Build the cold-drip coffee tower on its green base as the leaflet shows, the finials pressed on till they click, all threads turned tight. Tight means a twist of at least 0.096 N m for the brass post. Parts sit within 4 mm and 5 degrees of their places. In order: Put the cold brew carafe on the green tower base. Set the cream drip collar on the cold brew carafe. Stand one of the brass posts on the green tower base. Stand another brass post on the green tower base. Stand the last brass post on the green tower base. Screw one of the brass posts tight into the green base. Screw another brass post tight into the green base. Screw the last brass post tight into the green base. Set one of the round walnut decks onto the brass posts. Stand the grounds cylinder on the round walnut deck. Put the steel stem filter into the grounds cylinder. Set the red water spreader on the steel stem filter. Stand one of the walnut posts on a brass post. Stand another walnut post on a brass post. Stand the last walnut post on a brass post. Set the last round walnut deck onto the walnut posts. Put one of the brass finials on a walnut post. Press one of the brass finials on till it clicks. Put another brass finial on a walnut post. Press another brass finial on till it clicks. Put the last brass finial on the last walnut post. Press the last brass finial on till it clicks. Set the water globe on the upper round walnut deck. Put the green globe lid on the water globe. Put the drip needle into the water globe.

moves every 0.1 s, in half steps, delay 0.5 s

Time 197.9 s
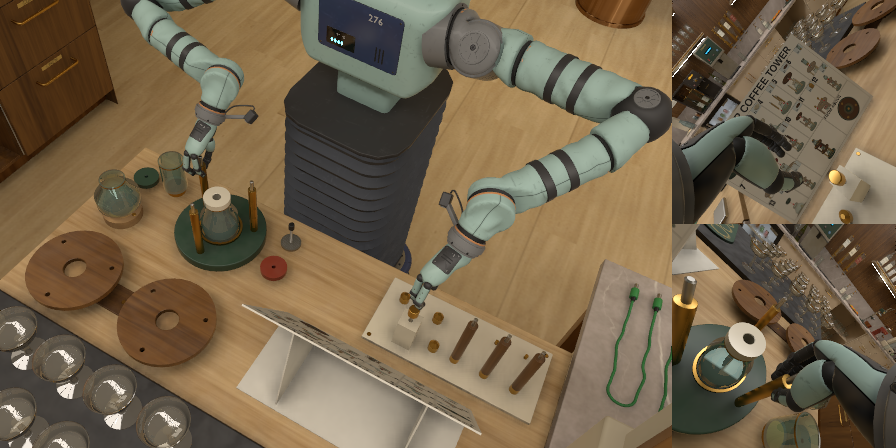C552 R446743470501600500439500421008t508529604i520548605m503551605e410689544 L557722383500600500570500572030t510482604i517439606m503439605e637652429

R500496504500416500500t500499499i500501499m501502500
R500498504500404500500t499498499i500502499m500503500
R501496503498404499500t501495500i500507499m500506500
R502496504498406499500t503495501i499508500m500506500e489426488
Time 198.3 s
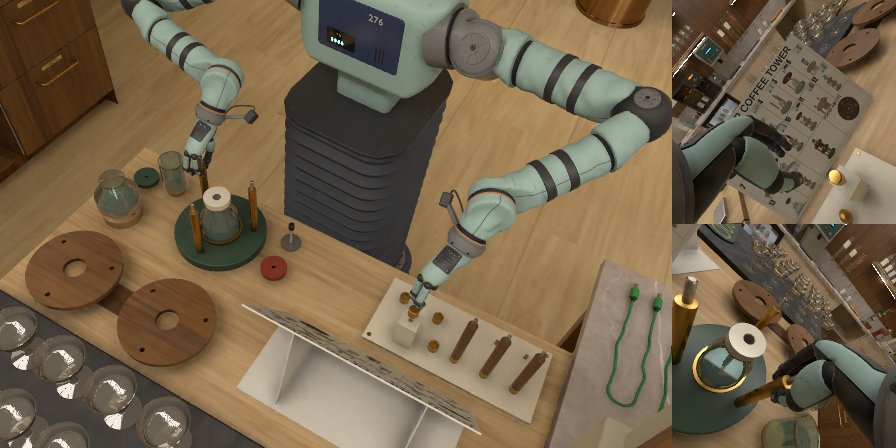C552 R446743470501600500440501420009t508527604i519549606m503551605e410688544 L557722383500600500570500572030t510482604i517439606m503439605e637652429

R501496503497410498500t504497501i498506500m500503500
R497494501498418499500i498501500
R494494498498426499500t502500500i498499500m500499500
R498496499498420499500
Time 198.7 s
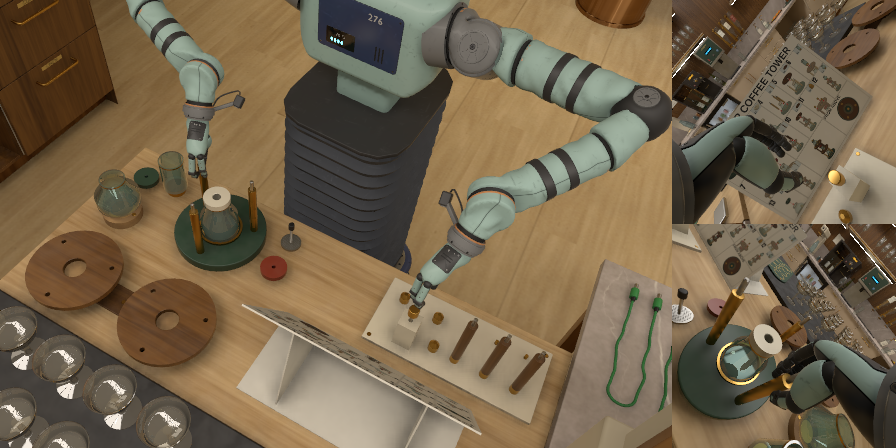C552 R446743470500600502492502400014t508526603i521552605m503554605e407676551 L557722384500600500570500572030t510482604i517439606m503439605e637652429

R502496501498410499500
R503494502499430497500
R502496501499468497500
R502498501500492500500
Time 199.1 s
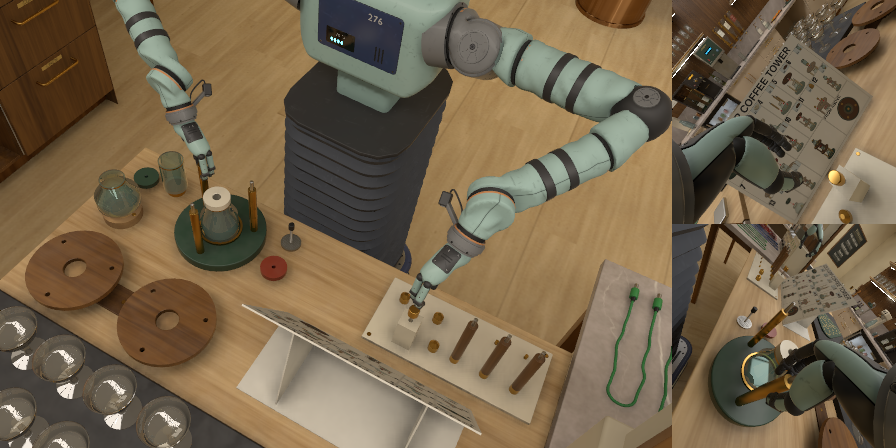C552 R446743471499600501556501417024t511521604i519558605m503558605e405662546 L557722384500600500570500572030t510482604i517439606m503439605e637652429

hold
hold
hold
hold
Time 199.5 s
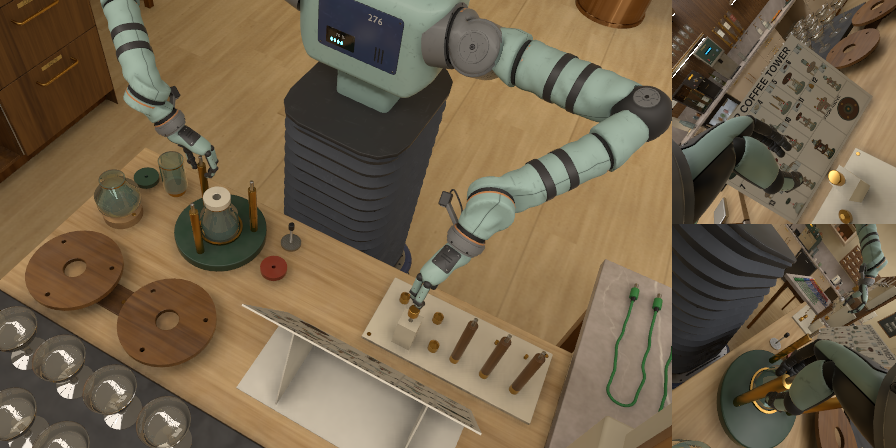C552 R446742471500600500592499461023t512522604i518557605m503558605e405665539 L557722384500600500570500572030t510482604i517439606m503439605e637652429

hold
hold
R502498501t501503500i500497500m500496500
Rt501504500i500495500m500495500
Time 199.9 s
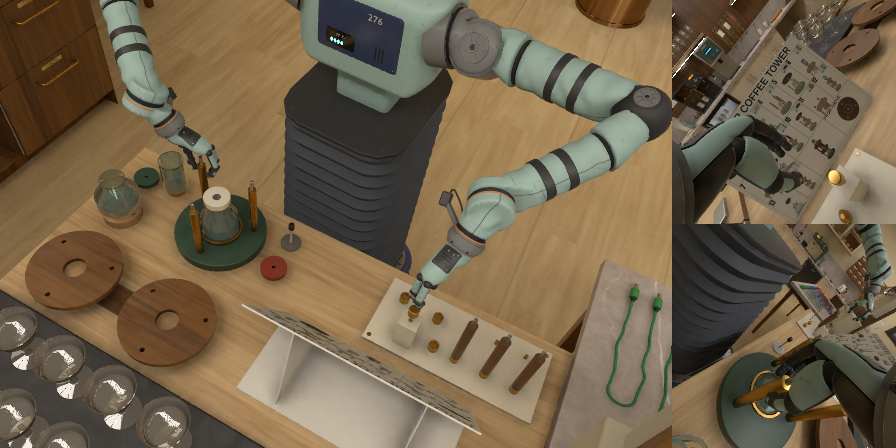C552 R446742470501600500593499465023t512522604i518557605m503558605e405666538 L557722384500600500570500572030t510482604i517439606m503439605e637652429

Ri500495500m500495500
Rt500504500i500495500m500495500
Rt500499500i500495500m500495500
Rt500498500i500495500m500495500
Rt500501500i500499500m500499500
Rt501514497i499492497m500496498
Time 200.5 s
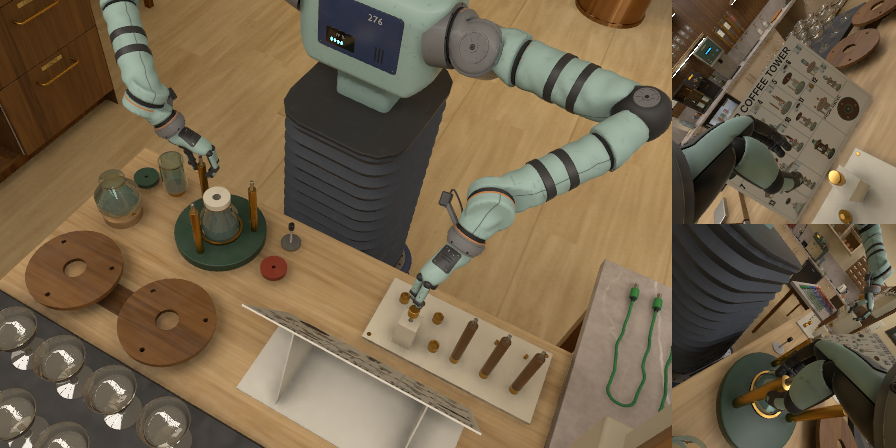C552 R446742470501600500593499465019t513524604i518555605m503555605e405666538 L557722384500600500570500572030t510482604i517439606m503439605e637652429

Rt503526491i499485493m501493496
Rt504532485i499480490m501489494
R499498502500510500500t503527488i499483492m501491495
R499498502502546501500t502520492i499487494m500493496
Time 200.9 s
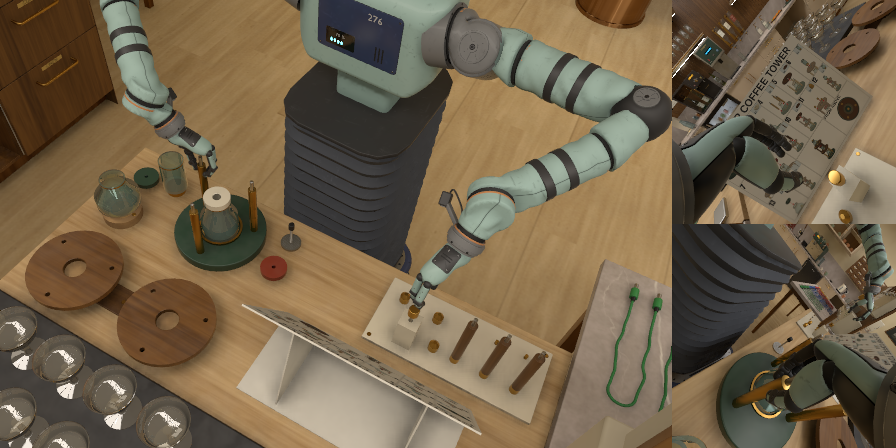C552 R446742470501600500593499465014t513524605i518550606m503550606e405666538 L557722384500600500570500572030t510482604i517439606m503439605e637652429

R500498500502578501500t502521491i500485493m500492496
R500498500499582502500t504524489i501483492m500490495
R500498500498574499500t507527488i499483492m501488495
R502498501499572497500t509528487m501488494e503534540
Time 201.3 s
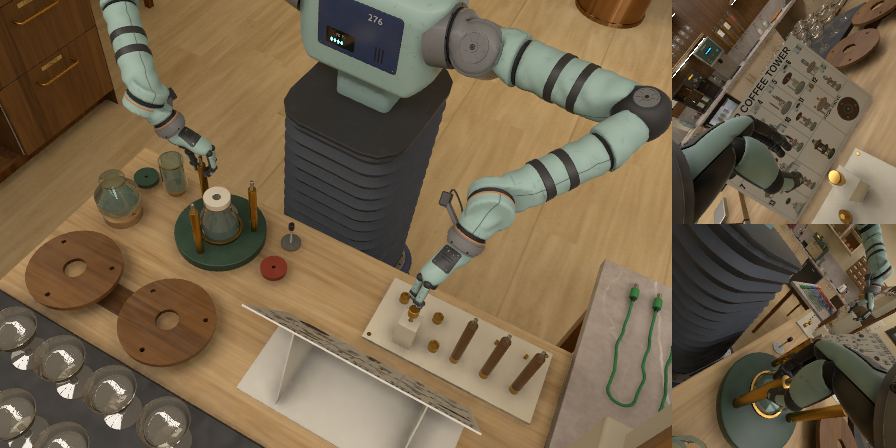C552 R446743470501600500593499465009t513527604i518549605m504549605e405666538 L557722384500600500570500572030t510482604i517439606m503439605e637652429

R503496502500580500500i493489495m501488494
R503496502499592502500t512527487m501487494e509572534
R503496499497598501500t514525488m501485493
R493496493498598503500t515525488i498488494m502481491
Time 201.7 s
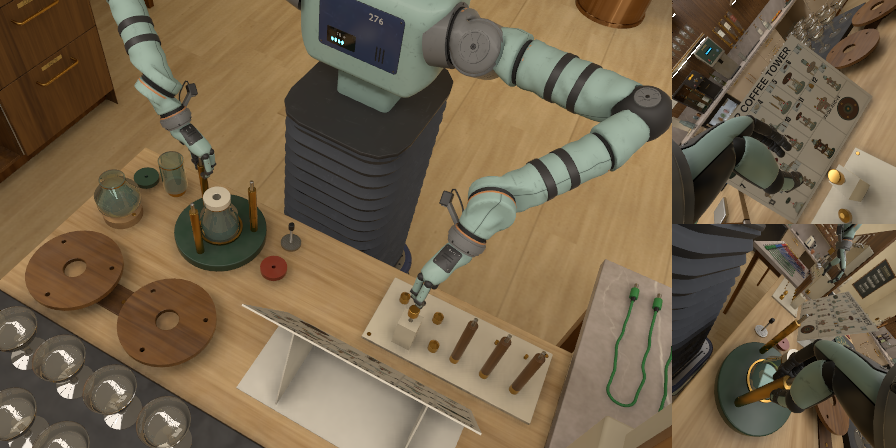C552 R446743470499600501567501426008t508528604i520547604m503550605e405661543 L558722384500600500570500572030t510482604i517439606m503439605e637652429

R486496496501598503500t506521490i501488494m502476489
R485496502499586502500t502522489i502487493m502483493
R486496507499548502500
R493496515501516503500t500522489i501485492
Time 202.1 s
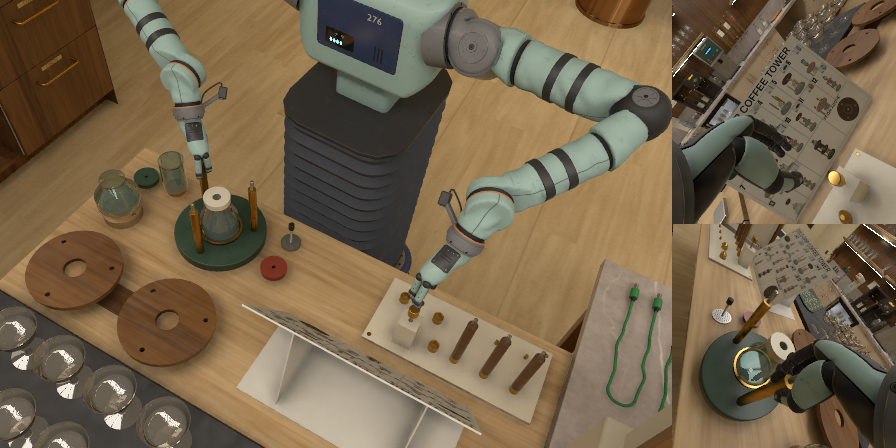C552 R447743471501600502512502401005t505531602i518543603m502554606e406671551 L557722384500600500570500572030t510482604i517439606m503439605e637652429

Rm501487494
Rt499522488i500484492
R492498512502498501500t499520489i500484492
R492498512502496501500t497510495i500492496m500492495
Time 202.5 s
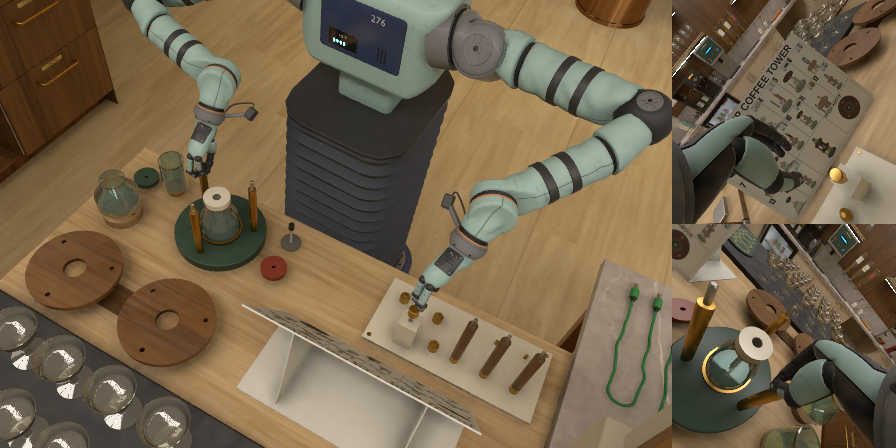C552 R447742468501600500444501417000t517536601i516543603m502549605e410688545 L558723383500600501570500572030t510482604i517439606m503439605e637652428

R492500512502482501500t495494501i500505500m500501498
R494500513502448501500t495485503i500513501m500507499
R495498511502418501500t494483503
R494498510501406498500t492481503i501510501m500506500
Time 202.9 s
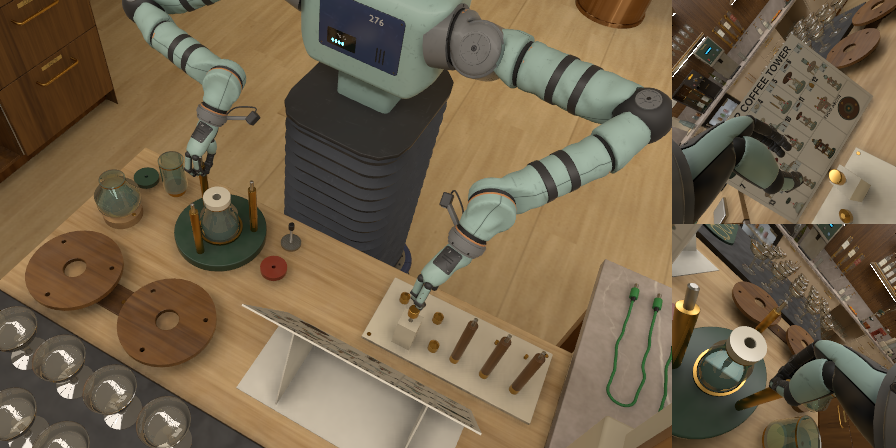C552 R447742468500600499439500421000t518537602i517544604m503550606e410690543 L558723383500600500570500572030t510482604i517439606m503439605e637652429

R497498505501404498500t494489501i500504501m500502500
R499498502499406497500t499498500
R502496501499408497500t501502500e489422465
R498494499498418499500t501504500i500499500
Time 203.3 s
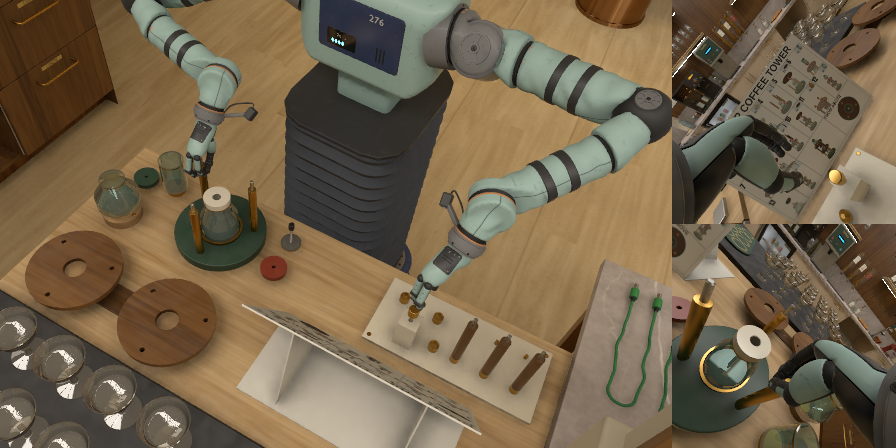C552 R447742469500600500456500410002t519535602i517548604m503553605e409685547 L557723383500600500570500572030t510482604i517439606m503439605e637652429

R494494498498426499500
R497494501498422499500
R501494503498412499500t500501500
R502496501499426497500
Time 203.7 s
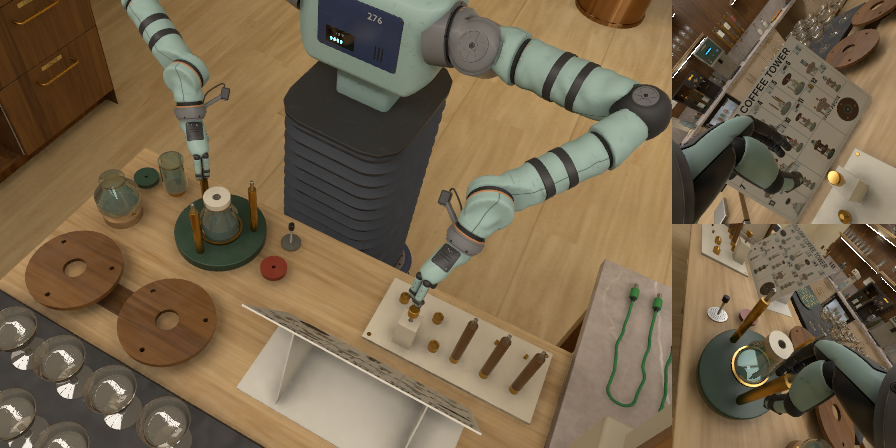C552 R447743471500600501526501403028t511518605i517558606m503558605e406670551 L557722384500600500570500572030t510482604i517439606m503439605e637652429

R501496498499464497500
R501496498
hold
hold
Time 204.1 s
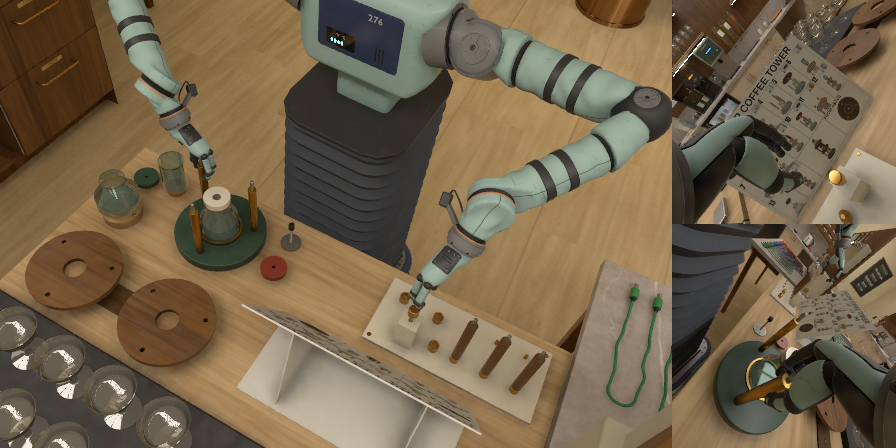C552 R446743470499600500577501436023t512521605i517557606m503558605e405662542 L557722383500600500570500572030t510482604i517439606m503439605e637652429

hold
hold
Rt500506500i500493500m500495500
hold
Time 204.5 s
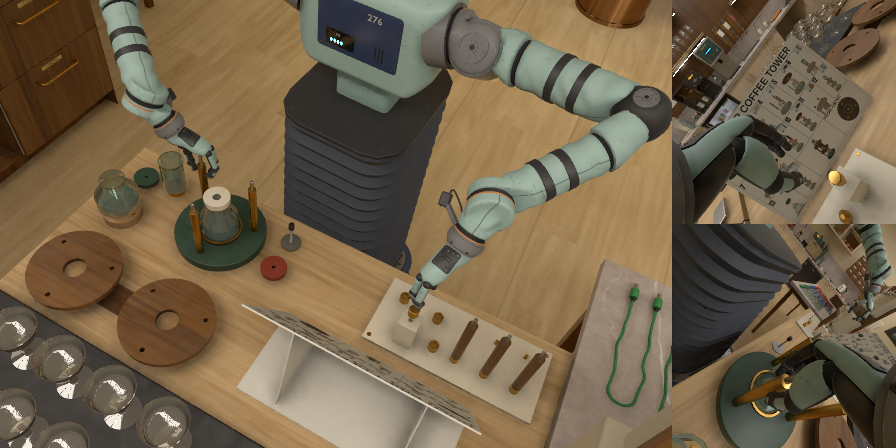C552 R446742470500600500593499464023t512522605i517557606m503558605e405666538 L557722384500600500570500572030t510482604i517439606m503439605e637652429

Rt500506500i500493500m500495500
Rt500501499i500493499m500495500
Ri500498499m500495500
Rm500495500
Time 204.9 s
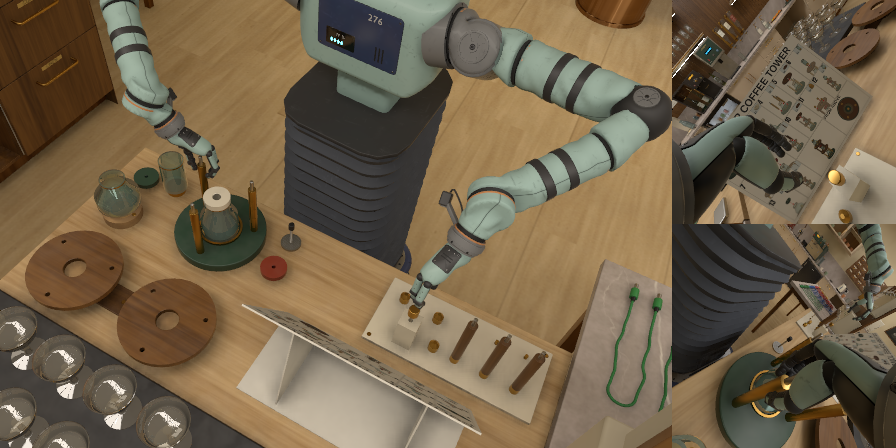C552 R446742470500600500593500464023t512522605i517557606m503558605e405666538 L557722384500600500570500572030t510482604i517439606m503439605e637652429

Rm500495500
Ri500497499m500499499
Rt502514496i500490497m500497498
Rt503523492i499484494m501494496
